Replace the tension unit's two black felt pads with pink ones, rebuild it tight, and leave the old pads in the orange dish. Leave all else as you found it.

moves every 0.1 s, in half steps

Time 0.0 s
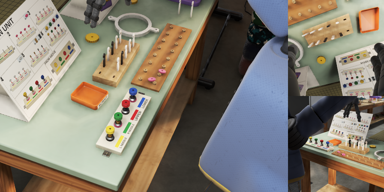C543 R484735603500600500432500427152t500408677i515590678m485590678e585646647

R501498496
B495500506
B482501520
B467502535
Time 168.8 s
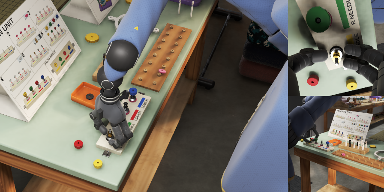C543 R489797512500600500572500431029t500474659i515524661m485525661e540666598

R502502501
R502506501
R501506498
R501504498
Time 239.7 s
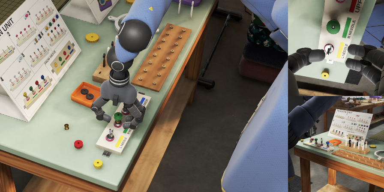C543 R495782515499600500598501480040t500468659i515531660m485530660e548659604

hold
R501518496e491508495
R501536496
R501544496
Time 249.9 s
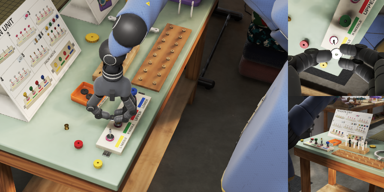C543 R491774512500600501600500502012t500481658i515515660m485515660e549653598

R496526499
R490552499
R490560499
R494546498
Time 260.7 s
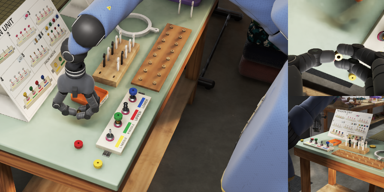C543 R465778519499600500600501503000t500487658i515511660m485508659e541660592

R588476457e521476514
R591484454e515486512
R588490457e512492513
R572494464499502497500e507496509
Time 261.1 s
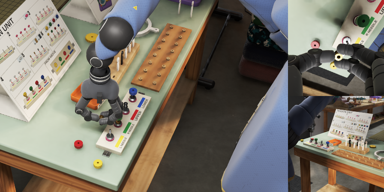C543 R482776511499600500600501503000t500487658i515511660m485508659e545655594

R554496473
R529500483
hold
hold
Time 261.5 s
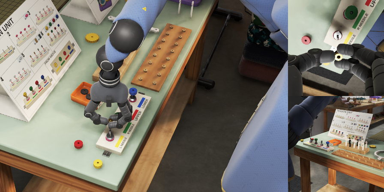C543 R489775507500600500600500502000t500487658i515511660m485508659e546655595

hold
Rt500502500i500496498m500500501
hold
R502502501
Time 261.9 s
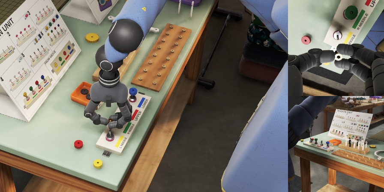C543 R489776508500600500600500502000t500487658i515510660m485508660e546655595

R502520511m500499499
R501540522i500497498
R501548520
R502544513
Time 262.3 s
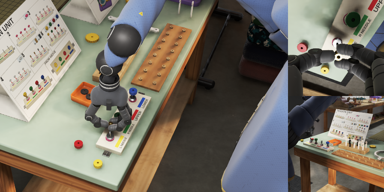C543 R489784511500600500600500502000t500487659i515510660m485508660e545659598

R501526504
hold
R501498496
hold
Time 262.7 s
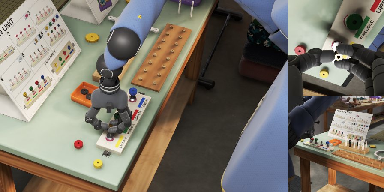C543 R489786512500600500600500502000t500487659i515510660m485508660e544662599

hold
R501502498
R501508498
R501510498
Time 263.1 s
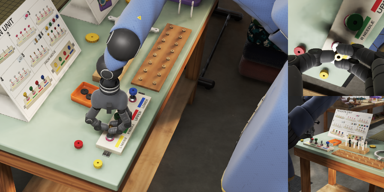C543 R489788512500600500600500502000t500487659i515510659m485507660e543662599

R501510498
R501510496i500498500m500499500
R501510496
R501510498
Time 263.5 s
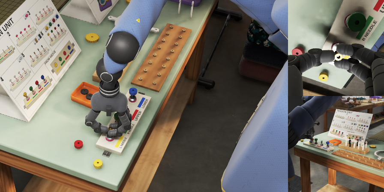C543 R489790512500600500600500502000t500487659i515510660m485507660e542664599

R501510498
R501510498m500499499
R501510498
R501510498i500497498
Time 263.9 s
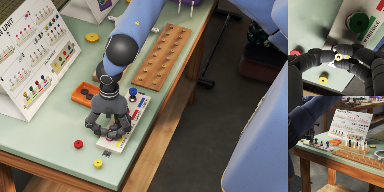C543 R489792512500600500600500502000t500487659i515510660m485507659e541665599

R501510498
R501510496
R501508496t500503498i500498499
R501504498
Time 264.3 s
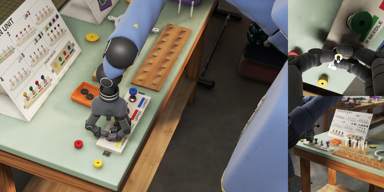C543 R489795512500600500600500502000t500488658i515510660m485507659e540667599

R501500498
hold
Rm500499500
hold
Rt500500499i500501499m500502500
Rt500495500i500506500m500508500
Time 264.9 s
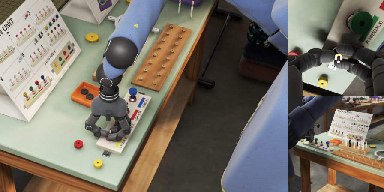C543 R489795512500600500600500502000t500488658i515510660m485507659e540667599

Rt500492501i500509501m500512501
Rt500492501i500509501m500511501
Rt500493501i500507501
Rt500497500i500505500
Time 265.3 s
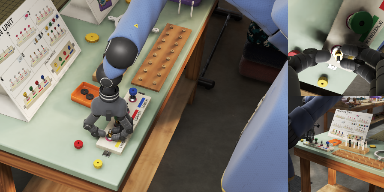C543 R489795512500600500600500502019t500478659i515519660m485519660e540667599

Rt500499500i500504501
Rt500501500i500501501
Ri500499500
Ri500498500
hold
R501494498e501494496
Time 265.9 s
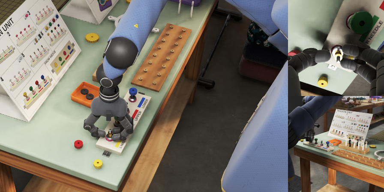C543 R489795512500600500600500502019t500479659i515520660m485520660e540667599

R501478498
R501462498
R501448498
R502442501
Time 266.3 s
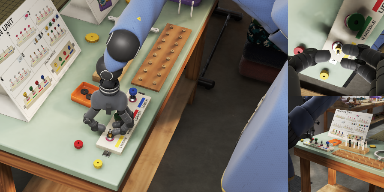C543 R489786512500600500600500502019t500479659i515520660m485520660e543662599

R510446520
R519456543
R530476572e549482560
R537494594e554492574
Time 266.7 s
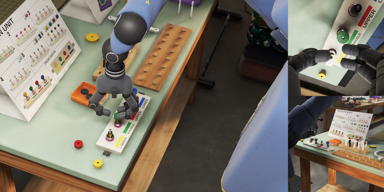C543 R493779523500600500600500502019t500479659i515520660m485520660e551657607

R540504597e555502579
R536506589e551504571
R529504568
R519500543
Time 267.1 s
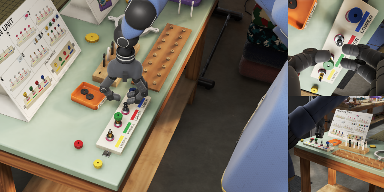C543 R500780541499600499600501502019t500479659i515520660m485520660e562657622

R508500518
R503500503
hold
R501498498
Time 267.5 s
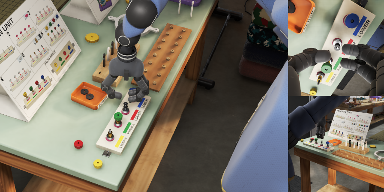C543 R501781543500600500600500502019t500479659i515520660m485520660e564657624

hold
hold
R503516499
R506532500
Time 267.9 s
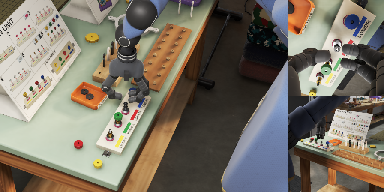C543 R501783543500600500600500502019t500479659i515520660m485520660e564658624

R506542500
R503538497
R501534496
R501528496
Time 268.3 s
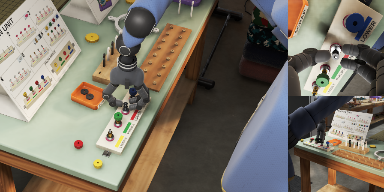C543 R502791543500600500600500502019t500479659i515520660m485520660e560663625

R501516498
R503504499
R505500498
hold
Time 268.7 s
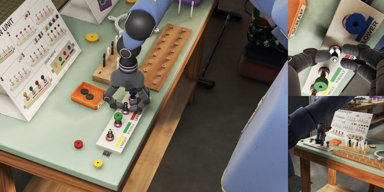C543 R502793543500600500600500502019t500479659i515520660m485520660e560665626

R503498497
R503498497
hold
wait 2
Rt500494500i500505500m500505500
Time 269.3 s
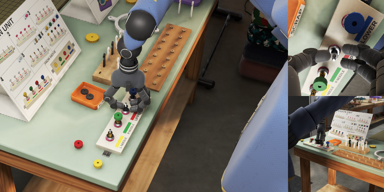C543 R502793543500600500600500502019t500479659i515520660m485520660e560665626

hold
hold
Rt500499500
R501496498
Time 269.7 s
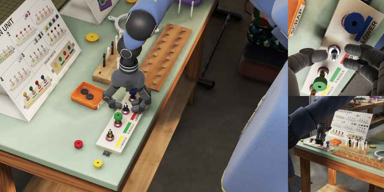C543 R502793543500600500600500502029t500473659i515525660m485525660e560665626

hold
hold
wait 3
R501490496
R501476496e510484495
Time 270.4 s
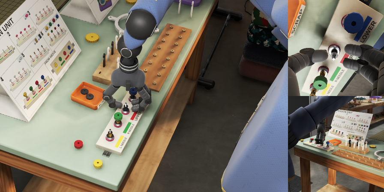C543 R503792543500600500600500502029t500474659i515525660m485525660e560664626

R501462498
R501450498
R498444493500486500500
R494440481500462500500
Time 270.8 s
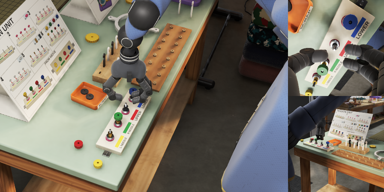C543 R502781543500600500600501509029t500474659i515525660m485525660e564658625

R487442464501442498500e503454461
R480450444503430499500e489454441
R472462422500418500500e475460427
R466472405500408500500
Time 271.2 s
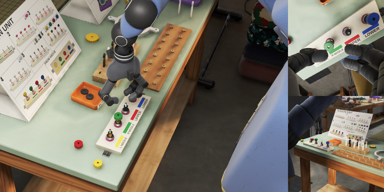C543 R498772530500600500580500560029t500474659i515525660m485525660e562648613

R462480399500404500500
R462488393500400500500
R463494396498400499500e466478399
R462498393497400501500e470478394
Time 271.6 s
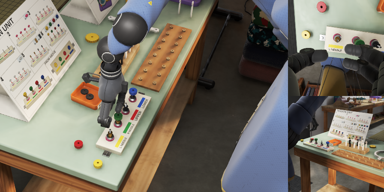C543 R489770508501600501519499598029t500474659i515525660m485525660e554642590

R464498398497404501500
R466498405497410501500
R471498422497426501500
R480498442499446502500
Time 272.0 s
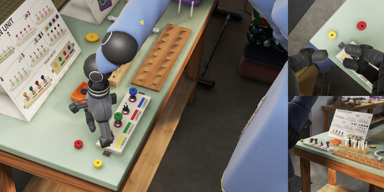C543 R483770489501600501460500591029t500474659i515525660m485525660e550638569

R489498466499466502500
R496498486
R501498498497496501500
hold
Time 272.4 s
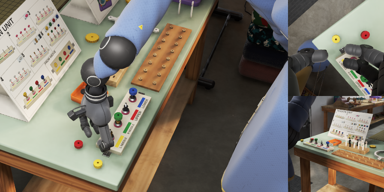C543 R481770486500600500450500586029t500474659i515525660m485525660e549638564

hold
Rt500498503i500502503m500502503
Rt500486513i500516513m500516513
Rt500463520i500540520m500540520
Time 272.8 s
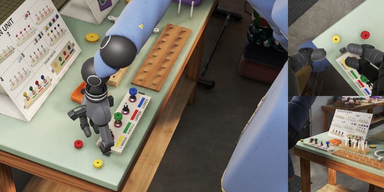C543 R481770486500600500450500587038t500469664i515530665m485529665e549638564

Rt500447515i500550515m500550515
Rt500452505i500543505m500543505
Rt500470498
Rt500487497i500514497m500514497
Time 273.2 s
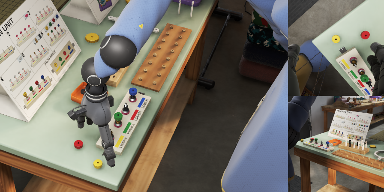C543 R481770486500600500450500587152t500409678i515584680m485584680e549638564

hold
hold
R501508498500544500500t500508499i500492499m500492499
R501518498500588500500t500512500i500489500m500488500
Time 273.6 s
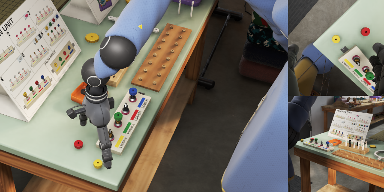C543 R481771486500600500470500595148t500413677i515584679m485584679e548639566

R500524500500604500500t500511500i500489500m500489500
R502522501502602501500t500509500i500489500m500489500e469548523
R503520497502600501500t500507500i500489500m500489500e472546520
R503520497502600501500t500506500i500489500m500489500e469550521
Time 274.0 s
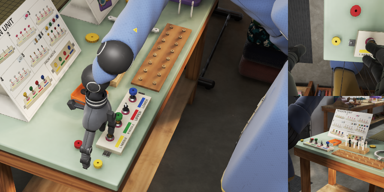C543 R481776486500600500543500590122t500425677i515570678m485569678e541650572

R503522499500600500500t500506500i500489500m500489500e469552523
R500522500500600500500t500507500i500489500m500489500
R501522498500602500500t500508499i500489500m500489500
R501522498502602501500t500508499i500489500m500489500
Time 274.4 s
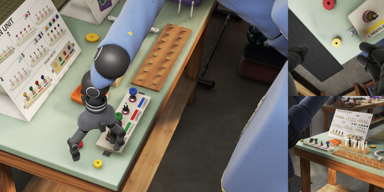C543 R481781487500600500589500545103t500433677i515558678m485558678e535661577

R501520498502602501500t500509500i500489500m500488500
R503520499500600500500t500509500i500488500m500488500e479548512
R503516499500578500500t500509500i500488500m500488500
R503506499502538501500t500509500i500488500m500488500
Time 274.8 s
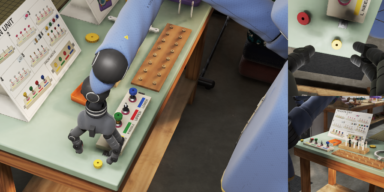C543 R481785487500600500597500475075t500445677i515542678m485542678e531671580

R501500498t500509500i500488500m500488500
R501498498500500500500t500511500i500488500m500489500
Rt500512500i500494500m500494500
Rt500512500i500495500m500496500
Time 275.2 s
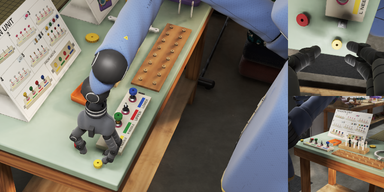C543 R481785486500600500597500474050t500458677i515531678m485531678e531671580

R503498499t500512500
Rt500501499i500497499m500497499
Rt500503499i500495499m500495499
R503498499t500501500i500499500m500499500
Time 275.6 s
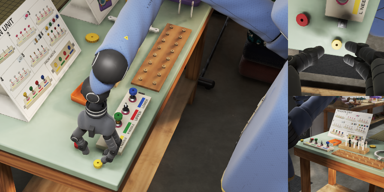C543 R481785486500600500597500474040t500465676i515527678m485527678e531671580

Rt500506500i500498500m500498500
R503498499t500506499i500498499m500498499
Rt500502500i500502500m500502500
Rt500501500
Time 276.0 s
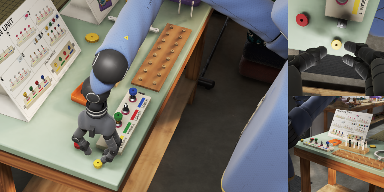C543 R481785486500600500597500474035t500470676i515527677m485527677e531671580

R503502499t500500501
R503524499e502490488
R501546498e500492483
R501552496e491512490
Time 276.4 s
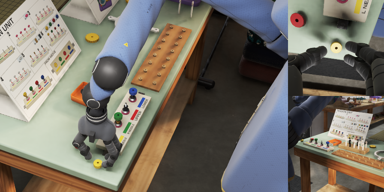C543 R481792486500600500597500474036t500470677i515528678m485528678e531670577

R501544498
R502526501
hold
hold
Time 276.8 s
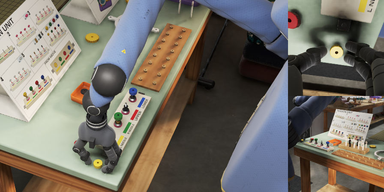C543 R481797486500600500597500474036t500470677i515528678m485528678e529673577

Rt500504500i500496500m500496500
Rt500505500
Rt500505500i500495500m500496500
Rt500505500i500496500m500496500
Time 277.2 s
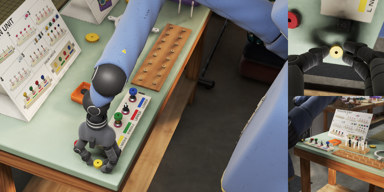C543 R481797486500600500597500474027t500475677i515524678m485524678e529673577

Rt500505500i500496500m500496500
Rt500505500i500496500m500496500
Rt500505500i500496500m500496500
Rt500500499i500501500m500496500
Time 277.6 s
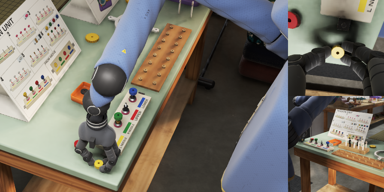C543 R481797486500600500597500474018t500480677i515521678m485520678e529673577

Rt500501500i500499500m500501500
Rt500505498i500497499m500498499
Rt500509497i500494498m500496498
Rt500507498i500495499
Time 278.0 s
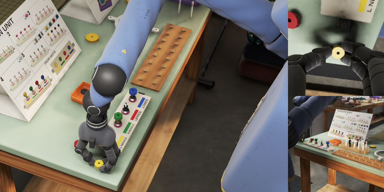C543 R481797486500600500597500474016t500482676i515520678m485520678e529673577

Rt500506498m500495498
hold
Ri500495498
hold
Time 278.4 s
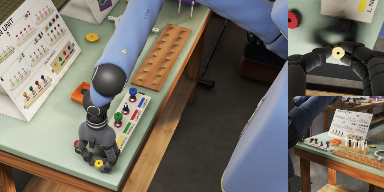C543 R481797486500600500597500474016t500482676i515519678m485520677e529673577

hold
R503480499
R503462499
R501446498t500506498m500495499
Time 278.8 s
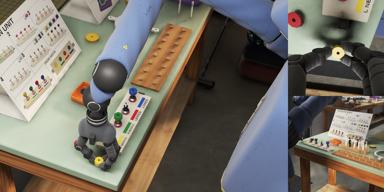C543 R482792486500600500597500474016t500482676i515519678m485520677e530671577

R501442498t500507498m500494499
R502436501
R502436501500494500500i500495498m500494498
R502444501500460500500t500507497e526452492
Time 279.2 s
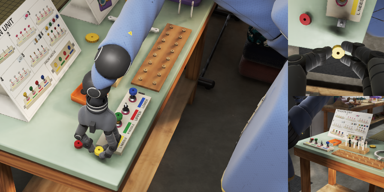C543 R482779486500600500598500479016t500482676i515519678m485520678e534664578

R501450503500424500500i500494498
R505454510501406498500t500508497m500493498
R508458520501402498500
R511466527500402500500
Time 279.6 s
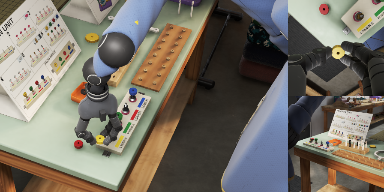C543 R482770489500600500589500545015t500482676i515519677m485520678e541651576

R514474533500400500500e543448509
R516482540500400500500e543450511
R515488541498400499500e541456515
R516494544498400499500
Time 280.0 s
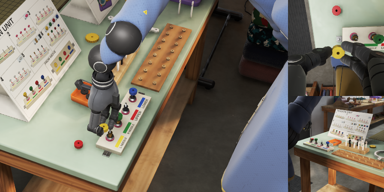C543 R485767497500600500544500590015t500482676i515519677m485520678e551640578

R514498543500400500500
R515498541500400500500
R516498540500402500500
R516496540500406500500
